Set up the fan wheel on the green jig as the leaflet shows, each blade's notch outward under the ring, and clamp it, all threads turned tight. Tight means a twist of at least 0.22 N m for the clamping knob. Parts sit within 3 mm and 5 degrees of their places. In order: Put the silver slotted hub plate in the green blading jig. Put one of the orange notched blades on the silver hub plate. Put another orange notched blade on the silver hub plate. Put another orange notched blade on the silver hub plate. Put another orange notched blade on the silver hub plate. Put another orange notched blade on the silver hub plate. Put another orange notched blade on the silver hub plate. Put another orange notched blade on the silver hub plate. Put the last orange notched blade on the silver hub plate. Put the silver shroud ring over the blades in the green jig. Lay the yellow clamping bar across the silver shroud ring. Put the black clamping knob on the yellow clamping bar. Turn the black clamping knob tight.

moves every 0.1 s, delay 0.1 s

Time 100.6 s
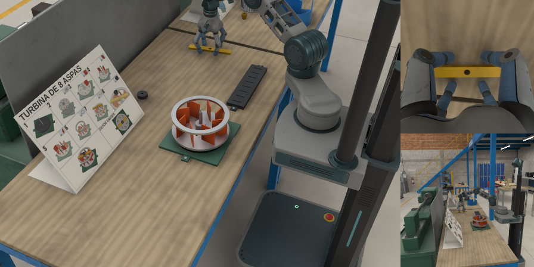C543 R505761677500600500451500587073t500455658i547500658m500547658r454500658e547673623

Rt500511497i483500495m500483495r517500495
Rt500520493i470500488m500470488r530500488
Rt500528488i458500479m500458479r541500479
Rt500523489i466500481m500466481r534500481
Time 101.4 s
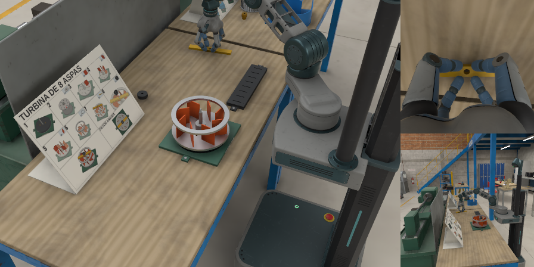C543 R505761677500600500451499587030t500475653i525500653m500523653r477500653e547672623

R500479498e504494497
R499458495500499500500e507485492
R500444488500497500500
R498441476500493500500
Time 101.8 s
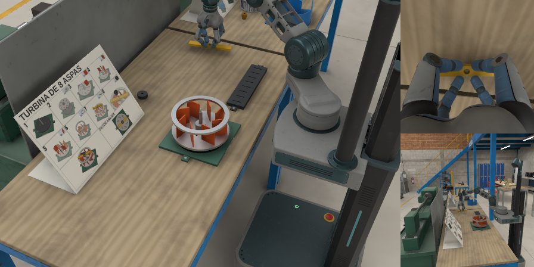C543 R505753676500600500450500587029t500475653i525500654m500523653r477500653e549669621

R497447463500488500500
R496456451500484500500
R496466443499482500500
R495477437499480499500
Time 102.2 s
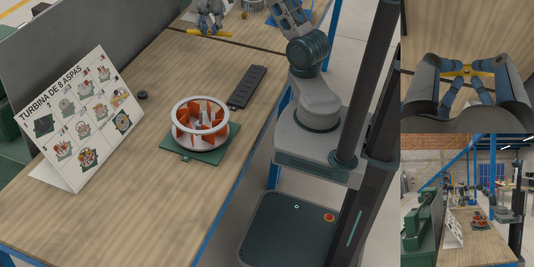C543 R504731662499600501437499578029t500475653i525500654m500523653r477500653e554655610

R495485435499478499500
R495492433500476499500e516483468
R495496432499475500500
R496498432499475500500
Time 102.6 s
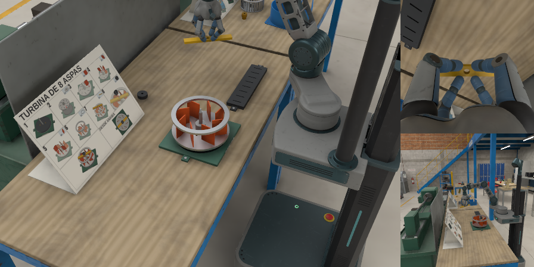C543 R501724635500600501416500555029t500475653i525500654m500523653r477500653e560644595

R495498432499474500500
R494499432499474499500
R495499432499475499500
R495499433499476500500
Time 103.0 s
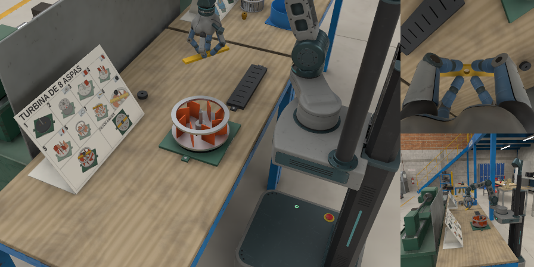C543 R499724606500600501402500521029t500475653i525500654m500523653r477500653e566640584

R495498432499477500500
R495499433500478500500
R495499433500480500500
R495499433499483500500
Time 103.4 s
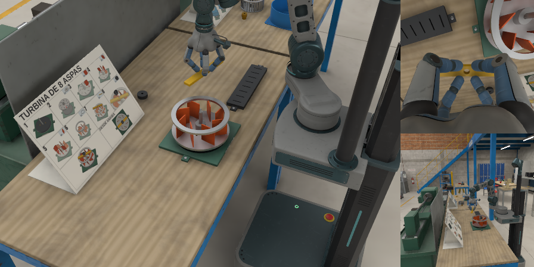C543 R497724578500600501401500487029t500475653i525500654m500523653r477500653e567638576

R496499433499486499500
R495499435499491499500
R495501440499495500500
R497505456
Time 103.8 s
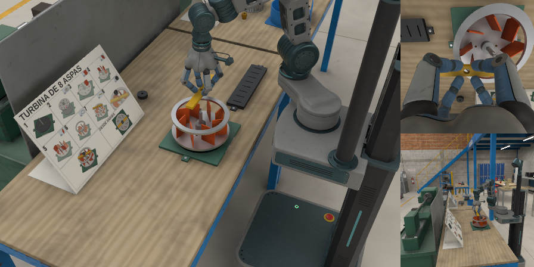C543 R495724550500600500406500467029t500475653i525500654m500523653r477500653e561637569

R498508473
R499506488
hold
R501499500500500500500
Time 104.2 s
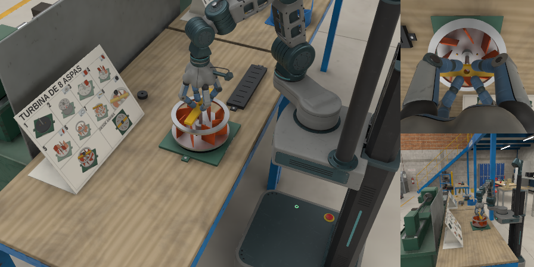C543 R494727537500600500406500465029t500475653i525500654m500523653r477500653e556638565

hold
R500499500
hold
R500503500e499504501
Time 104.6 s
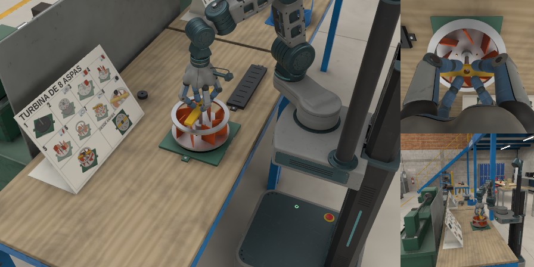C543 R494727536500600500406500465029t500475653i525500654m500523653r477500653e556638565

R500507500500499500500
R501509500
R500509500
R500510500
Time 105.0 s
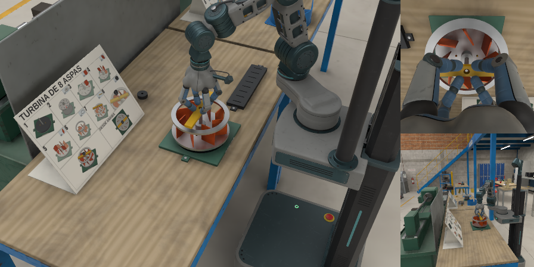C543 R494731536500600500406500465029t500475653i525500654m500523653r477500653e556639564

R501508500
R501504500
R500501500
hold
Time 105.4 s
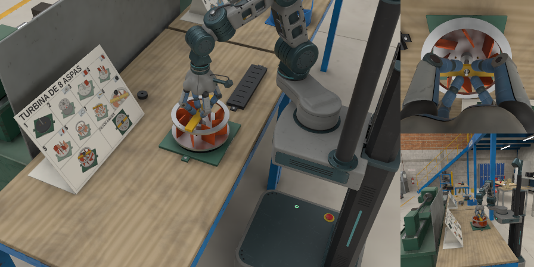C543 R494734536500600500406500465029t500475653i525500654m500523653r477500653e555640564

hold
R500500500i470500481
Rt500511495i479500488m500480489r520500489
Rt500497501i498500499m500499500r501500500
Rt500487504i512500503m500514504r486500504
Rt500485504i515500504m500517504r483500504
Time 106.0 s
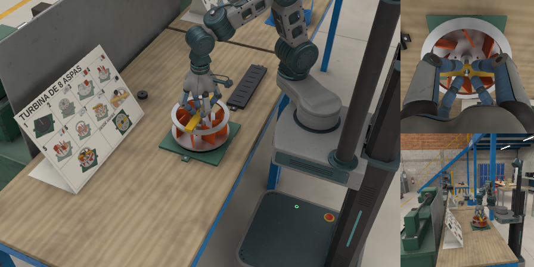C543 R494734536500600500406500465030t500474654i525500654m500524653r477500653e554640564

Rt500486503i518500504m500519504r481500504
Rt500495501i509500502m500508502r491500502
Rt500500501i502500500r498500500
R500498500t500502500m500499500
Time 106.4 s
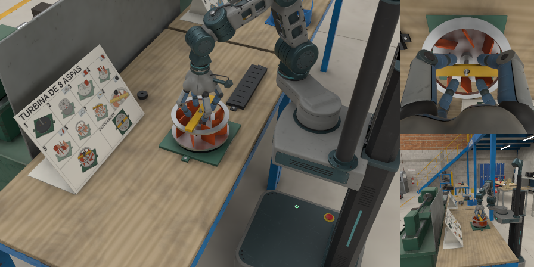C543 R494734536500600500406500465062t500460658i541500658m500541658r459500658e554640564

R500489501r502500500
R497479504m500499500
R484479516
R469486530m500499500
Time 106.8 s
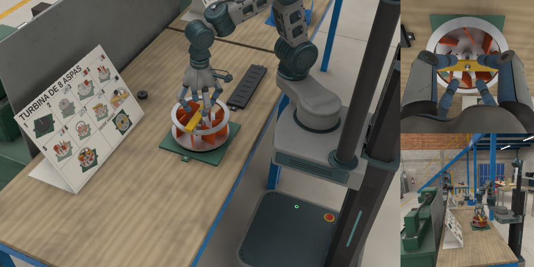C543 R493728538500600500407500464059t500461657i540500657m500540658r461500658e556639565

R459494539
R457500542
R457502543
R457503544
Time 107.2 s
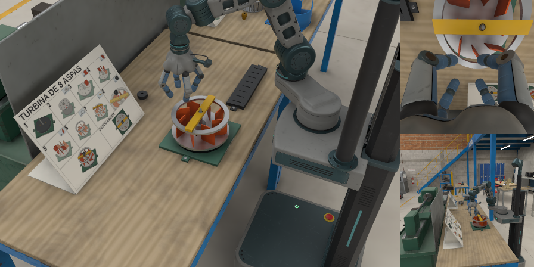C543 R477726554501600500406501465059t500462657i540500657m500539658r461500658e546642567

R456503544
R456503543
R456506543501499501500e462526512
R457510542
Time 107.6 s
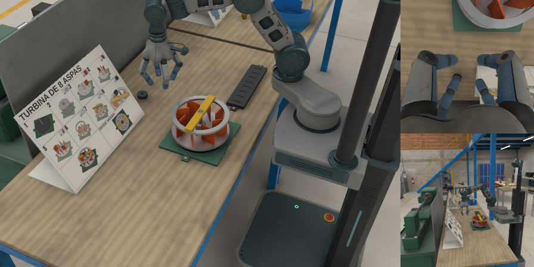C543 R458727573501600499407501464059t500462657i540500657m500539658r461500658e531649571

R459518541501499501500
R461526537500498501500
R470537529
R480544520
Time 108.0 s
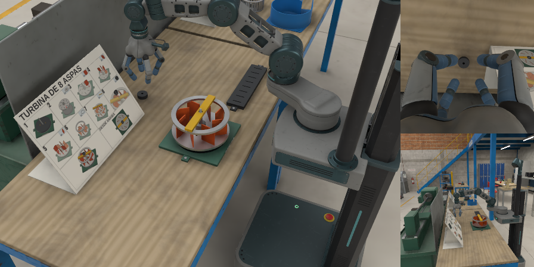C543 R442735589501600499407501462059t500462657i539500657m500539658r461500658e513663577

R490539509
R496529502
R499516499501500501500
hold
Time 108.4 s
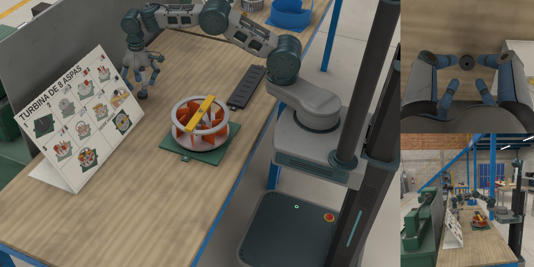C543 R438750593501600499407501462059t500462657i539500657m500539658r461500658e507672579

hold
R500500500
R500502500
R501512500
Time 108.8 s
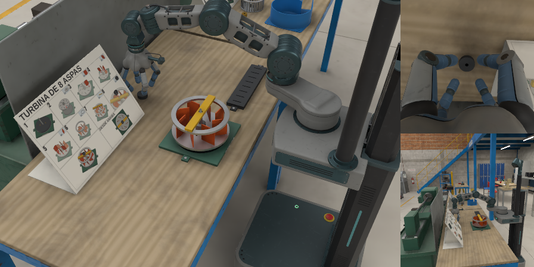C543 R438750593500600500408500462059t500462657i539500657m500539658r461500658e507672579

R501522500
R501524501
R500519501
R500510500
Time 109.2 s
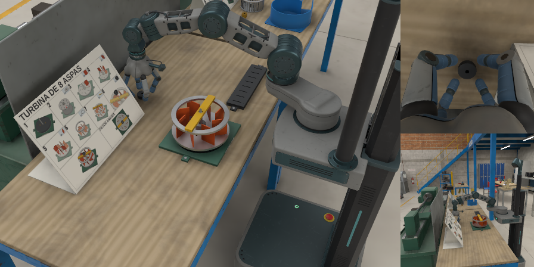C543 R438759593500600500408500462059t500462657i539500657m500539658r461500658e506674579

hold
hold
hold
Rt500505500i495500500m500494500r505500500
hold
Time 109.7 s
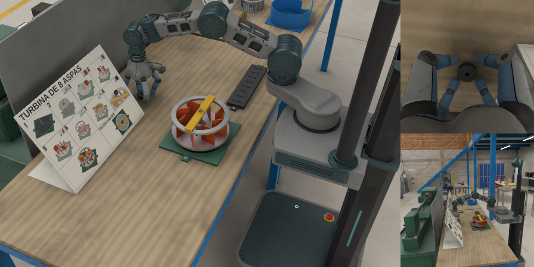C543 R438760593500600500408500462058t500462657i539500657m500539658r461500658e506675579

Rt500505500m500494500r505500500
Rt500505500i496500500m500494500r505500500
Rt500505500i496500500m500494500r505500500
Rt500505500i496500500m500494500r505500500
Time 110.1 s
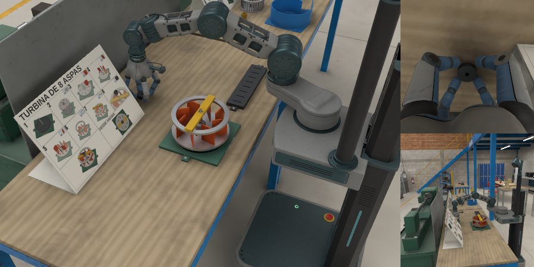C543 R438760593500600500408500462044t500468657i534500657m500531658r468500658e506675579

Rt500505500i496500500m500494500r505500500
Rt500505500i496500500m500494500r505500500
Rt500505500i496500500m500497500r505500500
Rt500500499i496500500m500499499r501500500
Rt500499499i496500500
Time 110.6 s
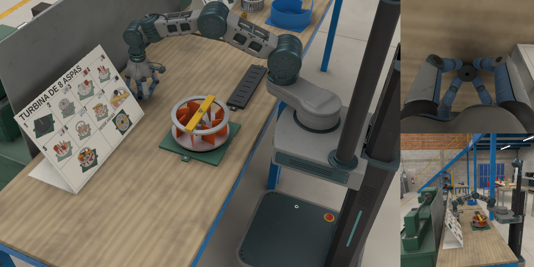C543 R438760593500600500408500462034t500474658i529500657m500527659r473500658e506675579

Ri496500500m500499499
Rt500507498i493500497m500489496r511500496
Rt500518492i477500488m500474487r526500487
Rt500522489i470500482m500467481r533500481
Rm500467481
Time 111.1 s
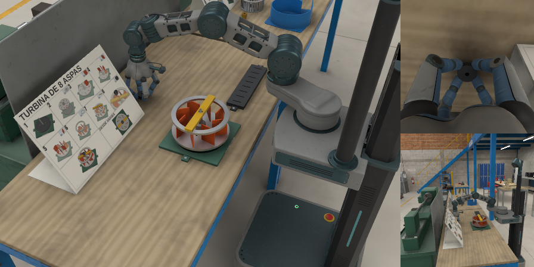C543 R438760593500600500408500462032t500474657i525500657m500525658r474500658e506675579

R500493500t500521490i470500483m500467481r532500481e503500501
R500483500i470500482m500466480r533500481
R502468500t500521489i469500481r534500480
R505452499t500522489i468500481m500465479r535500479
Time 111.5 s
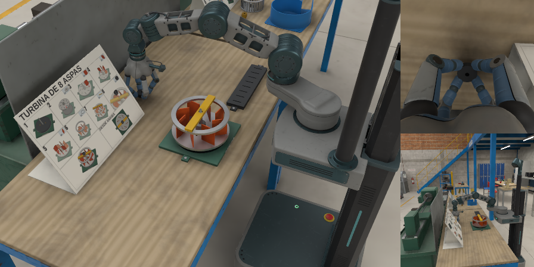C543 R438757593500600500408500462031t500475656i525500656m500525657r475500657e507675579

R512443497i468500480m500464478
R522442495t500525486i464500477m500461474r539500475
R534450492t500527485i461500474m500458471r542500472
R547462489
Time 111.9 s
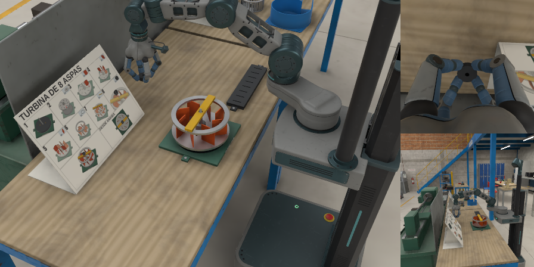C543 R443735592500600500408500462030t500475656i524500656m500525657r475500657e514663578

R557477486500499499500e556467500
R560490483500496499500
R554497481499485499500
R542500480499467499500
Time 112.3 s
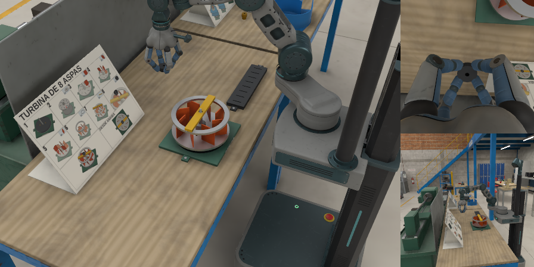C543 R465724586499600501408500460030t500476656i524500656m500525657r475500657e536648578

R531500480500455499500
R524500480500450499500
R520500480500450499500
R516500480500451499500
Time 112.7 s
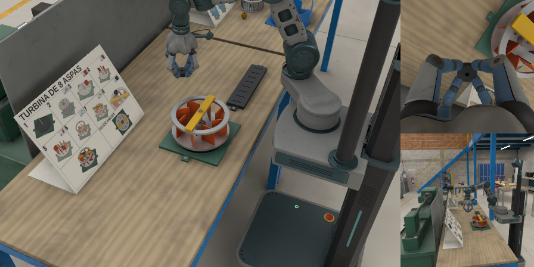C543 R479724578499600500446500416030t500476656i524500656m500525657r475500657e550643576

R514500481500451499500
R512500480500450499500
R510500479500451499500
R509500478500451499500
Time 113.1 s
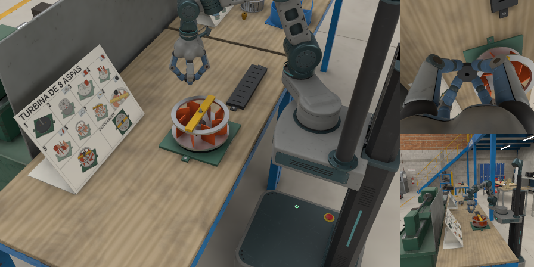C543 R486724570500600500516500401030t500476656i524500656m500525657r475500657e555641574

R508500477500451500500
R507500476500451500500
R507500474500451500500
R507500471500451500500
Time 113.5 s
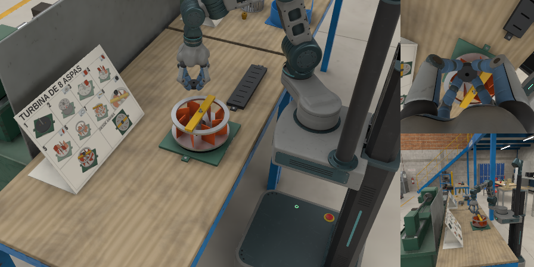C543 R489724560500600500577500437030t500476656i524500656m500525657r475500657e557640571

R508500466500457500500
R509500458500468500500
R509504459500481500500
R507508470499492500500
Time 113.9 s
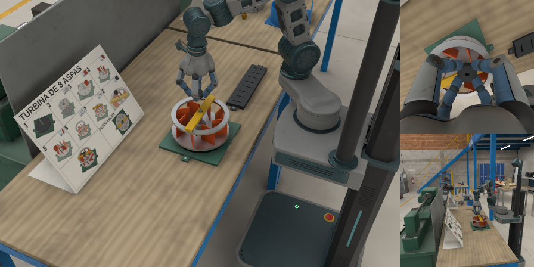C543 R492724545500600500600500493030t500476656i524500656m500525657r475500657e558639568

R504508484
R502504494i462501474m501458470r541501471e499505497
R500501498500500500500
R501500501
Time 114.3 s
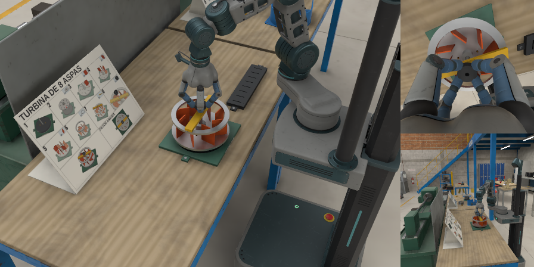C543 R494727536500600500600500501030t500476656i524500656m500525657r475500657e557639565

hold
R500503500
R500508501
R500510501
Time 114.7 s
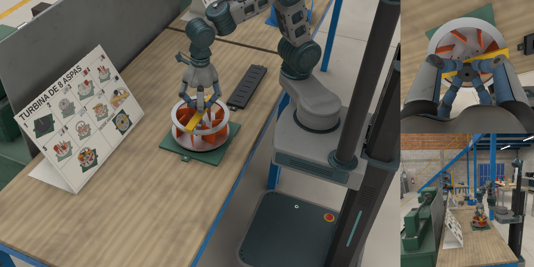C543 R494728537500600500600500501030t500476656i524500656m500525657r475500657e557640565

Ri462501474m501458470r541501471
Ri462501475m501458471r541501472
Ri462501475m501458471r541501472
Ri462501475m501458471r541501472
R500502500500513500500i462501475m501458471r541501472
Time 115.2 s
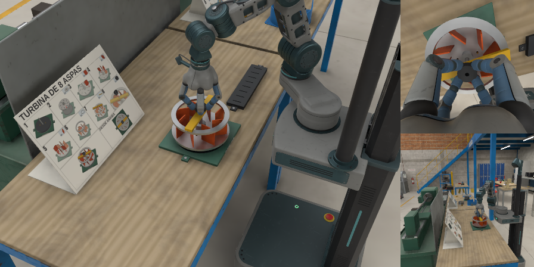C543 R495730537500600500600500501030t500475656i524500656m500524657r475500657e556640565

R500502500500536500500i462501475m501458471r541501472
R500502500500553500500i462501475m502458471r541501472
R500502500500559500500i462501475m502458471r541501472
R500502500500560500500i462501475m502458471r541501472
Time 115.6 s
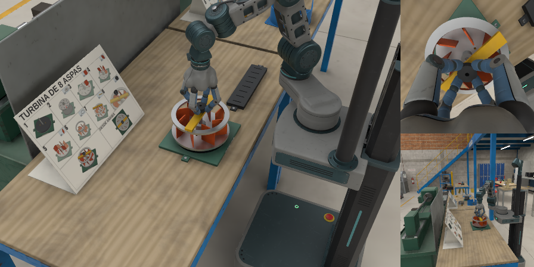C543 R495730537500600500586500448030t500475656i524500656m500524657r475500657e556640565

R499502500500560500500i462501475m502458471r541501472
R499502500500560500500i462501475m502458471r541501472
R499502500500561499500i462501475m502458471r541501472
R499502500500561499500i462501475m502458471r541501472e499504499
